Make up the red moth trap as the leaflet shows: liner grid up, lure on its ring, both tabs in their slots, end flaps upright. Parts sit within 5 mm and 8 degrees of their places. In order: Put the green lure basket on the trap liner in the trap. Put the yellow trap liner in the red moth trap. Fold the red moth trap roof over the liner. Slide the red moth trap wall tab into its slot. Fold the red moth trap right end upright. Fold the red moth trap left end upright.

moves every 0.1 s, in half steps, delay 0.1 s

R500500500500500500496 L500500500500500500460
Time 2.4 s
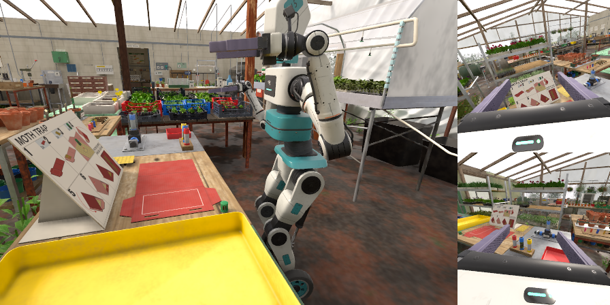C519 R476529633423508437438512577128e566584653 L488487428401507508508505600128e581553427

R497498488502502496500 L495514503499500503460
R493494468507502488500 L488536508500500507460
R489490443513504480500 L479564519500500507460
R483490420517508472500 L470588534501500504460
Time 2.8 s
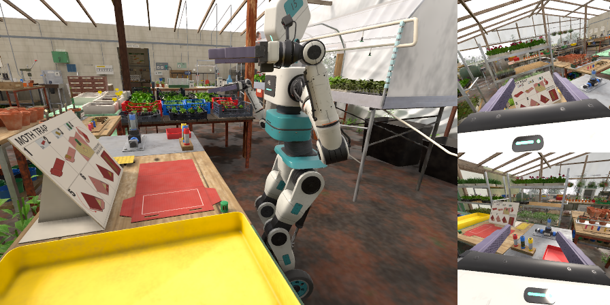C519 R475528626423518439440514579124e564580660 L486495431400503508508506600088e582562432

R481494417518508466500 L469594547501500494460
R481502424518508466500e421392588 L473584554500500486474
R482508433520510468500e411378573 L477574556498500479500
R485510448518510473500e433376561 L481564548499500477500
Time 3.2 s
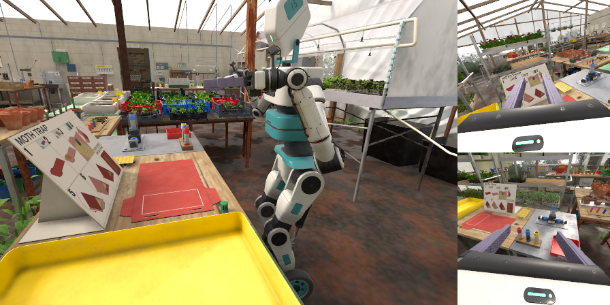C519 R470528609427545449449515585124e548557679 L479514442401511507508505600046e585570440

R488514467515506478500 L486548540500500478500
R490516478510506482500 L488538537501500480500
R490518481508506483500e456440503 L488536537500500481500
R488516479510506482500e433474482 L490536535500500481500
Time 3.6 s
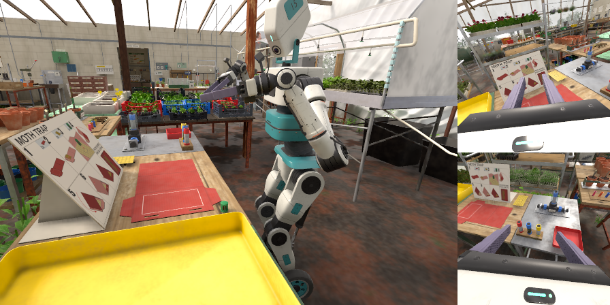C519 R468531603432560458457514589124e539536685 L476523450404526507508504600046e585566436

R487522477513506480500e410494459 L488542544501502476500
R485536477517508475500e403496444 L485552560498502465500
R481548479521512470500e410482444 L482560571499500458500
R483542485517510475500e439474459 L488552561500498464500
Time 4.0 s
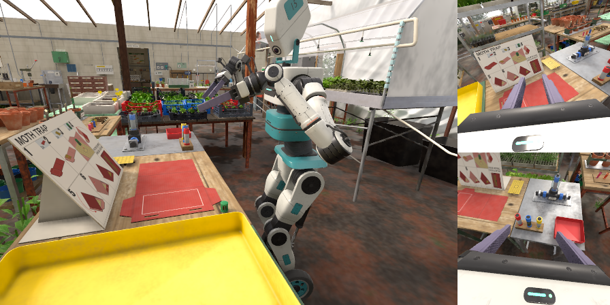C519 R465539598443577471465510593124e520534674 L473534463413549507509502600046e579548425

R491530494511506483500e470480479 L495534537501498476500e482388462
R496522501508504490500e485488491 L498520530501502483500e489408476
R496520501506504491500e488490493 L497516524500500486500e480434487
R494520499506504491500e491490494 L496516519500498486500e462476496
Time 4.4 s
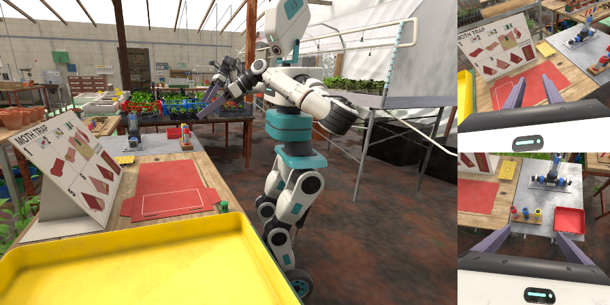C519 R463544597450584479470507595124e515530671 L472540470421562505507502600046e575528418

R496522501506502491500e490492492 L497518521500500486500e445514508
R494520502506502491500e490492492 L497518524500502486500e436534516
R494520502506504491500e489492491 L496518527500500486500e431536519
R493522500506504491500e489490491 L495520529500500481500
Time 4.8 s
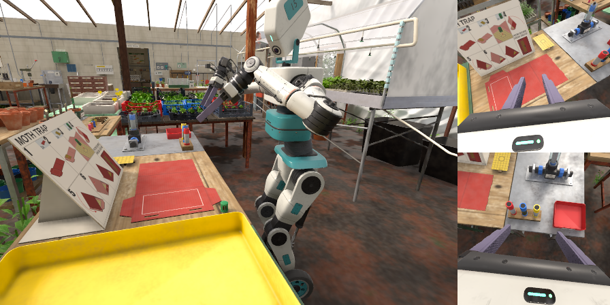C519 R461550597457589485473503596124e512528669 L471545475430571504507501600046e562533421

R492530503508506487500e488488493 L494534549500498467500
R492536506510506486500e488486489 L494548574500498452500e355510567
R492528506508504490500e492492491 L493546577497498452500e376478563
R497510502502502496500 L496534560495498460500e414462547
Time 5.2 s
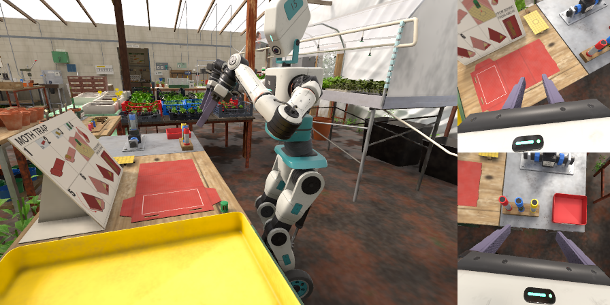C519 R460555598464593492477500597124e510526667 L470553488453588503506500600046e535534433

L500520533497498478500e454476528
L501508512500500493500e487492509
L501502502
hold
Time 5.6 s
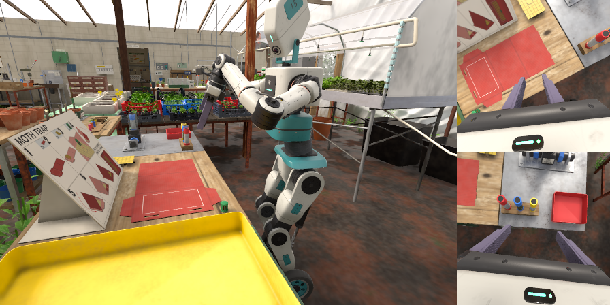C519 R460555598464593492477500597124e509526667 L470556492463593501505500600046e529531436

hold
B500500502
B500500507
B501500513
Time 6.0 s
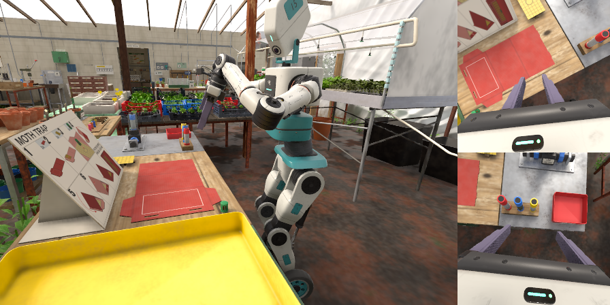C519 R459555597464593491476500597124e509526666 L470555491462593501504500600046e531531436

B501500519
B502500524
L502500499 B502500530
B502500536
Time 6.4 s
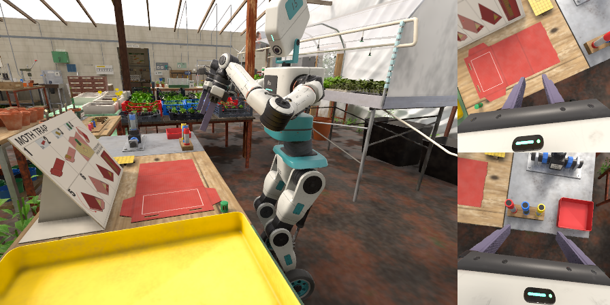C519 R456555588464593489469500595124e500526660 L475555483462593499497500600046e539531432

R499500498 B502500541
L502500499 B503500546
B503500551
B503500555
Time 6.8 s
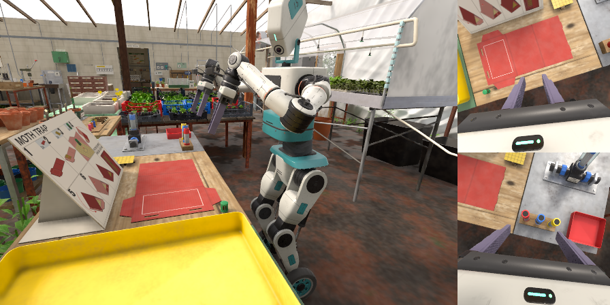C519 R452555570466593484457500590124e485526647 L485555468463593494483500599046e556531427

R502500499 B504500559
L502500499500498500500 B504500563
B504501567
B504501571
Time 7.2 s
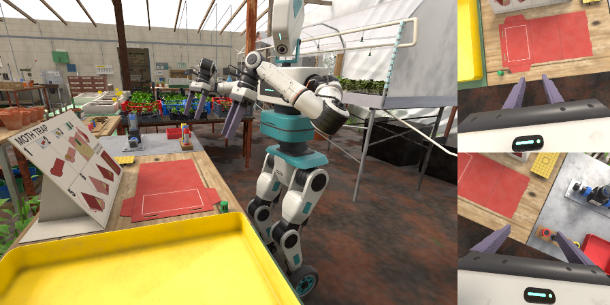C519 R450556543470593478440500580124e468526626 L502555450465593486464500593046e579531423

B505500574
B505500577
R499500498 B505500579
B505501581
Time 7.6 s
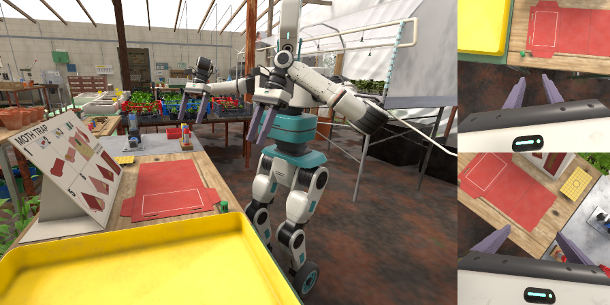C519 R455556512476593471423500564124e453526596 L527555434469593479443500582046e609531425

B505501582
B505500583
L500500500 B505500584
B505500585
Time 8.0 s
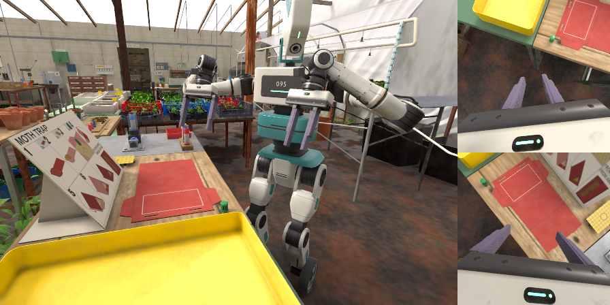C519 R468556480484593466409500542124e445526561 L558555422475593471424500565046e639531435

B505501585
B505501584
B505500583
B505500582
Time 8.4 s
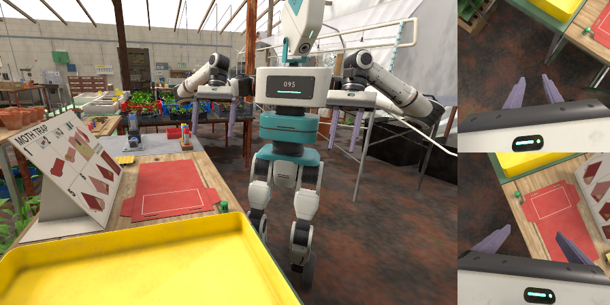C519 R490555452493593463402500518124e447526524 L591556419483593466410500544046e666531452

B505500580
B505501578
B504501576
B504500573
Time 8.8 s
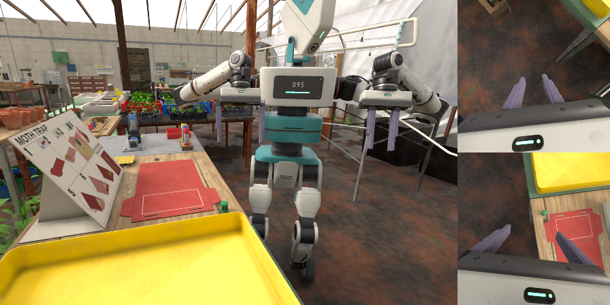C519 R516556431502593463400500494124e456526492 L622556424492593463402500521046e687531474

B504500570
R498500501 B504500567
B504500563
B504500558
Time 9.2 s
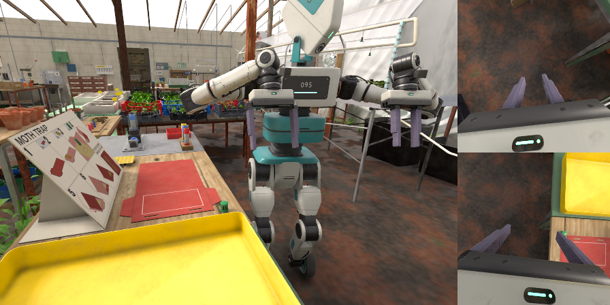C519 R541555420510593464404500473124e470526466 L646556434500593462400500500046e700531497

B503500554
L499500498 B503500550
R498500501 B503500545
B503500539
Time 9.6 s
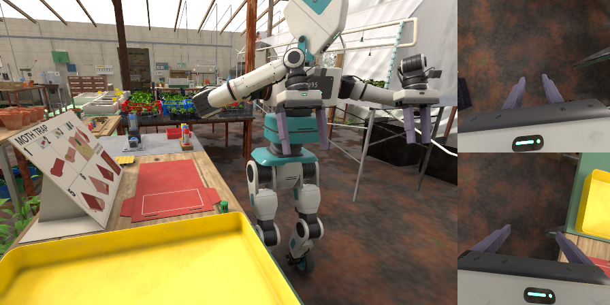C519 R561555414515593466409500459124e484526450 L663555445506593463401500485046e706531515

B502500534
B501500529
B501500523
B501500517
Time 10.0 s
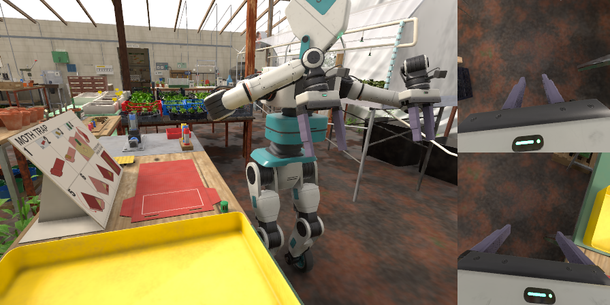C519 R573555413518593467413500451124e493526441 L672555453509593463403500476046e708531526

R497500499 L498500497 B501500512
hold
B501500499
B503500492
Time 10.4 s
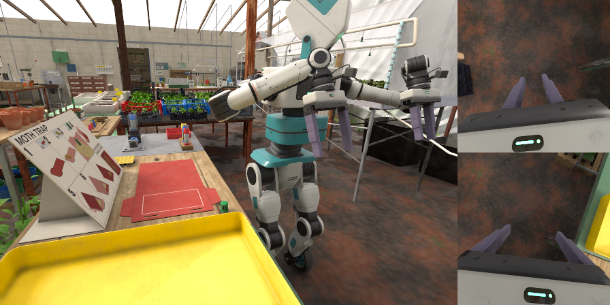C519 R575555412519593468414500449124e495526439 L673555453510593464403500474046e709531527

B506500484
B509500475
L499500498500502500500 B512500468
R497500499 B514500461
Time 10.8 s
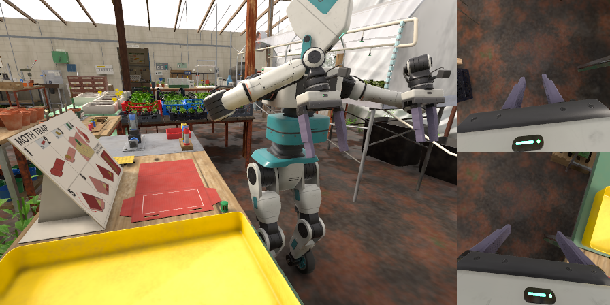C519 R567555409517593466411500455124e489526442 L668555444507593463402500481046e709531515

B516499453
B519499446
L497500499 B521499441
B523499436
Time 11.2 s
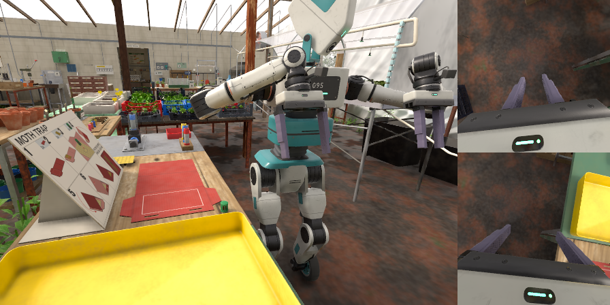C519 R548555405511593464405500470124e477526450 L654555423501593462400500498046e705531487

B524498431
R497500499 L497500499 B526498426
B527498423
B528498421
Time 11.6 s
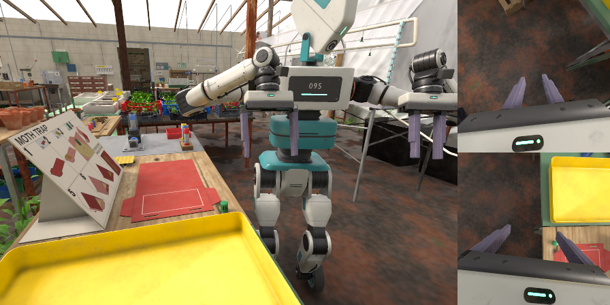C519 R521555404503593463400500492124e461526464 L628556398493593463402500520046e692531449

B529498419
B529498418
B529498418
B528498419
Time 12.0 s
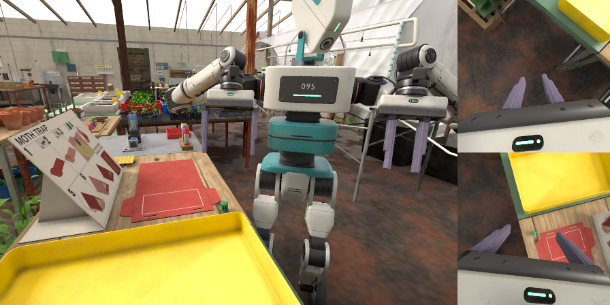C519 R492555410494593463401500517124e448526483 L593556378484593466410500543046e668531411

B528498420
B527498423
B526498426
L500500500500500500500 B525498430
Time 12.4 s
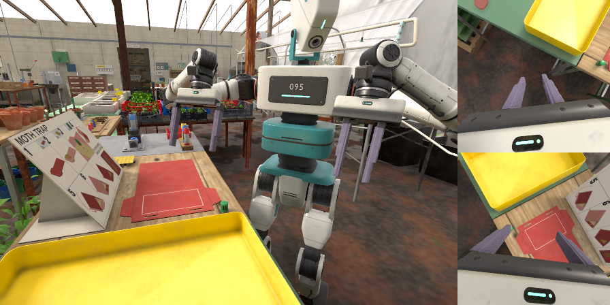C519 R463555425484593466409500542124e441526504 L553556367475593472425500566046e638531382

R501500502 B523498434
B521499440
B519499446
R502500499 L503498501 B517499452
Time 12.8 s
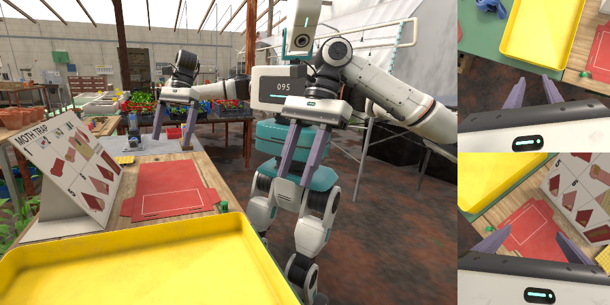C519 R448555437479593469417500556124e438526521 L527556366471593476436500577046e609531365

B515500459
B512500467
L502500499 B509500474
L502500499 B506500482
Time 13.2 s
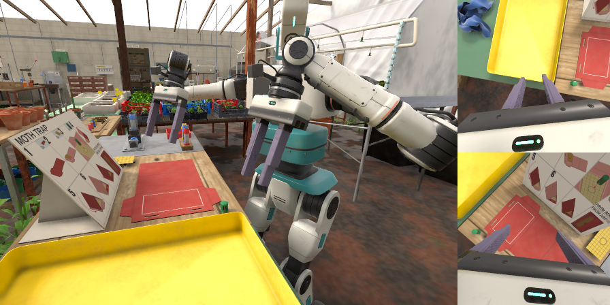C519 R439556447476593472424500565124e439526531 L509555367469593479445500584046e592531357

R502500499 L502500499 B503500490
hold
hold
hold
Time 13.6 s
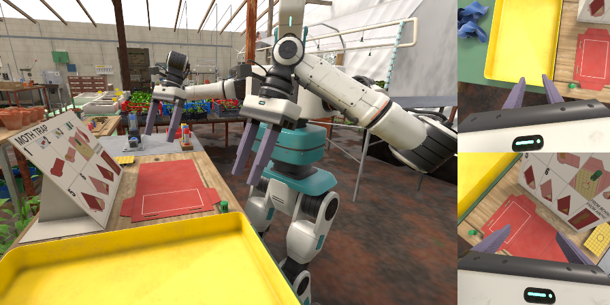C519 R438556448475593472425500566124e439526532 L508555367468593480446500584046e589531356

L500500500
hold
hold
R484504515500504500500 L498508518500504500500e502494499
R465510530500508500500 L494516542500510500500e499486498
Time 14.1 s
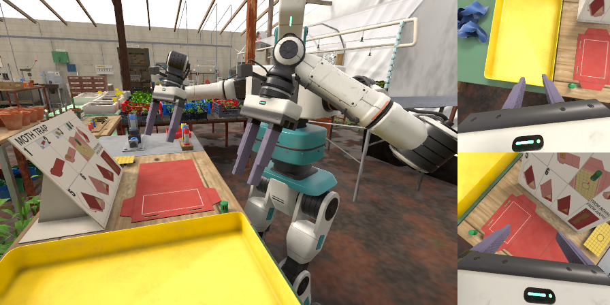C519 R437556449475593472426500567124e439526534 L508556368468593480447500585046e589531356

R445516548500512500500 L489524567502514499500e495476496
R430520561502518499500 L487532583501518497500e485472495
R419524570501520497500 L486538595501522497500e465488502
R413526574499520498500 L486542603502524499500
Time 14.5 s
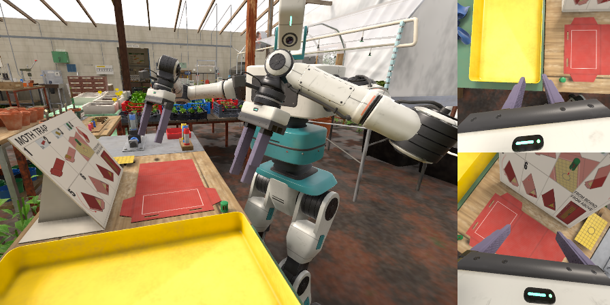C519 R422560461473593476434500575124e442527547 L505563386467593484459501591046e585527356

R410526578500522500500 L483548605503524498500
R412524577503522501500 L481552599502522496500
R412524577502522499500 L473560575502518499500
R412526577500522500500 L468564550502512499500
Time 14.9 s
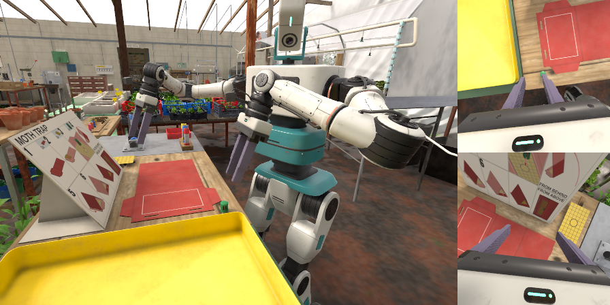C519 R403566478471594481447501585124e447526558 L501574406467594490474501597046e572533360

R412526577501522502500 L473558525502506499500
R411526576503520501500 L478544507
R411530573502520499500 L487524499
R414534569500520500500
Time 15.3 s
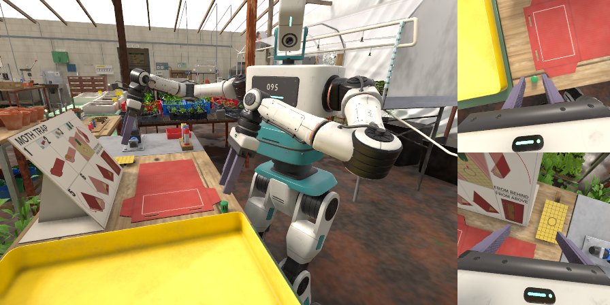C519 R383572495469594486461500592124e449525562 L496584409467594492476500597046e569538362

R422546552501516502500
R433556532501512502500
R451554513
R469542501
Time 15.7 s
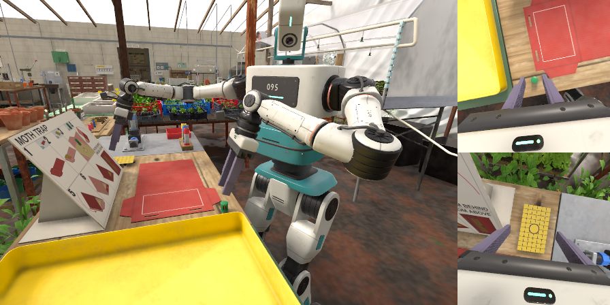C519 R368583503468594489470500595124e447529559 L496584409467594492476500597046e569538362

R485524495
hold
hold
R502500499
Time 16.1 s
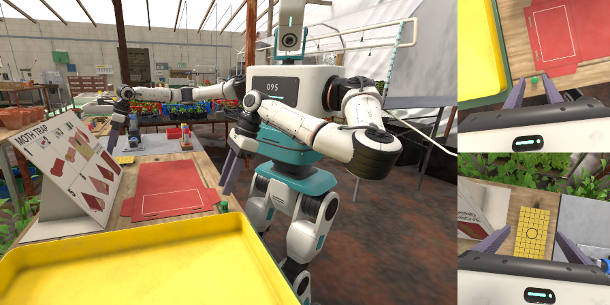C519 R367586503467594490470500595124e447530557 L496584409467594492476500597046e569538362

hold
hold
R501516497500502500500 L500520500500502500500
R499532496 L501538502
R499540496 L501548502
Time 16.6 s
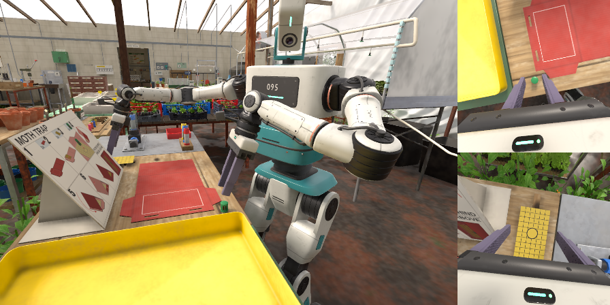C519 R367588502467594490470500595124e447531557 L496587409467594492477500597046e570540362

R499540498500502500500 L500550500
R500538500 L500546500
R500532500 L500538500
R500518500 L501522502
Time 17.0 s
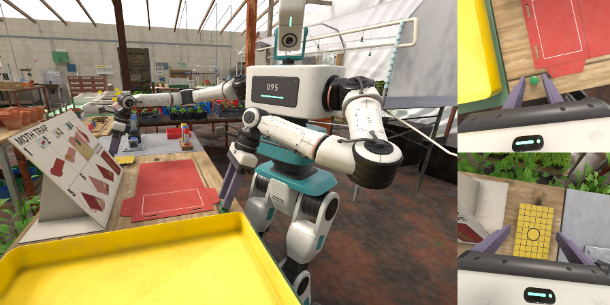C519 R367597502467594490471500596124e447533556 L496597409467594492477500597046e573545363

L500506500
L500500500
R500500500
R500500500500500500474 L500500500500500500476
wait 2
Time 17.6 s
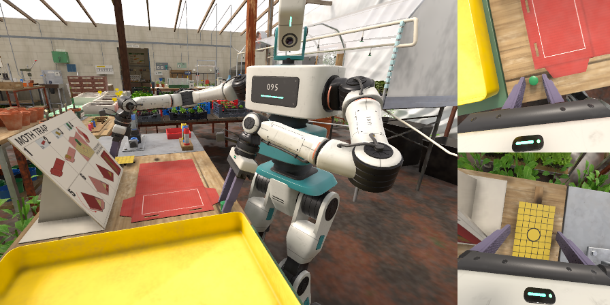C519 R367598502467594490471500596124e447533556 L496599409467594492477500597042e573545364

hold
hold
hold
R501496502 L500496500
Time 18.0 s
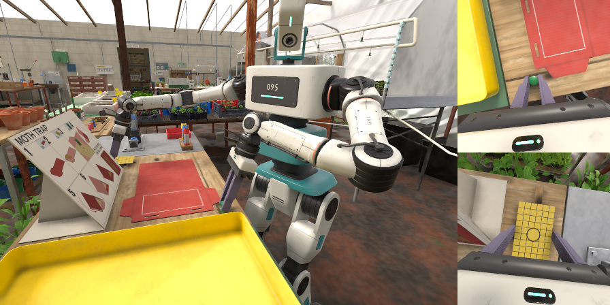C519 R367598502467594490471500596100e447533556 L496599409467594492477500597023e573545364

R507478503 L500478500
R518456505 L499458498
R542452513 L491448489
R567460518 L481448474
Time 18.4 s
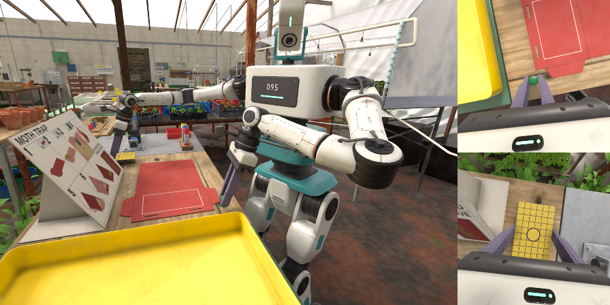C519 R371591503467594490471500596100e449530561 L495591408467594492477500597023e572542363

R589476518 L460458450
R601488508 L443472425
R602496481 L433478413500502500500
R595498452 L427478407
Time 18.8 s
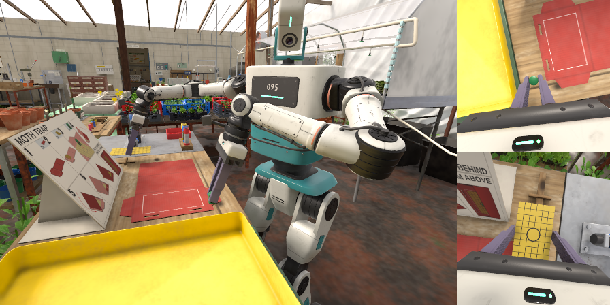C519 R392587504466594490471500596100e456523573 L484584394467594493478500598023e570537362

R586500431 L429478410
R579502419e475520466 L437480419
R570502413e466530445 L451486437
R565500409 L466490455498502501500
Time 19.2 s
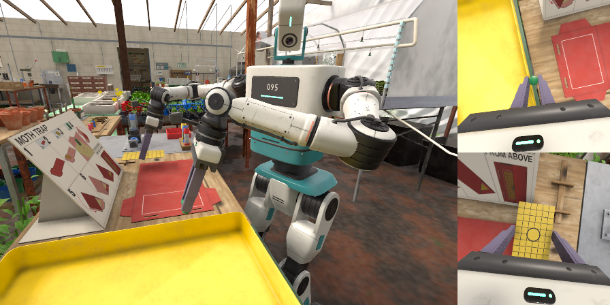C519 R409587487466594490471500596100e451527566 L471580376467594493478499598023e564532363

R564500408 L482494476
R561500407499498498500
R561500407
R560500405
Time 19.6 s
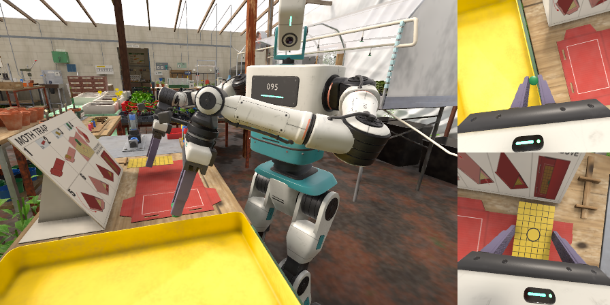C519 R423587467467594490471500596100e444536548 L468579373467594493479500598023e563531363

R558500407
R559500408
R561500407e494510393
R561500407e494486393
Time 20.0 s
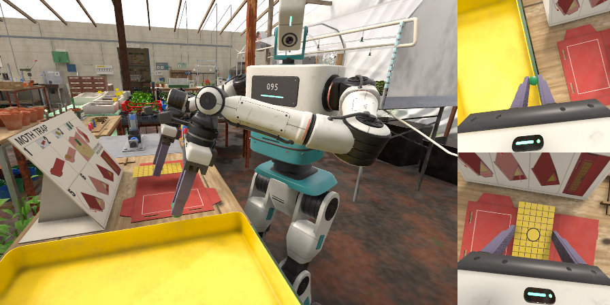C519 R436587447467594490471500596100e442541525 L469579373467594493479500598023e563531363

R561500407e498472396
R558502409e507478402
R551508421
R542518436
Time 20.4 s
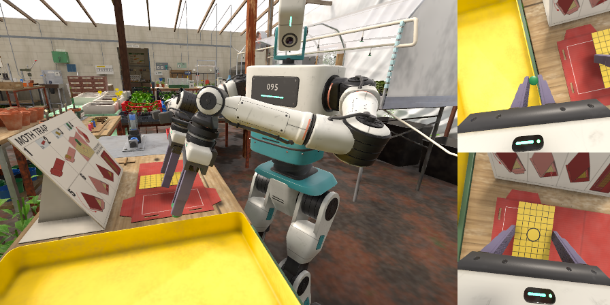C519 R449588428467594490471500596100e444538503 L469579373467594493479500598023e563532363

R526530459
R512536482
R504524495
R502510499
